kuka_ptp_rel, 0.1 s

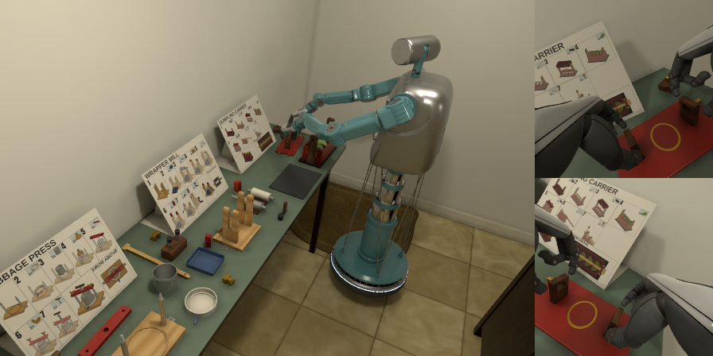R joints 57 18 -61 54 52 -40 30, 630 -112 77, -3 31 -95, 99 11 0, 30, tips 15 16 125, 15 77 125, 6 44 74. L joints 56 9 -67 57 26 -49 67, 616 24 76, 3 -30 -95, -99 -11 0, 29, tips 15 -17 124, 15 -77 125, 6 -43 75. Torso joints 403. Base. Camera -106 1918 1175, 33 -76 -56, -89 -44 7

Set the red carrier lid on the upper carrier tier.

R: PTP_REL {A1 -0.12, A2 -0.61, A3 0.02, A4 -1.28, A5 0.29, A6 0.68, A7 -0.76}
R: GRIP(29.6)
L: PTP_REL {A1 -0.29, A2 -0.19, A3 -0.01, A4 -0.62, A5 -0.21, A6 0.61, A7 -0.05}
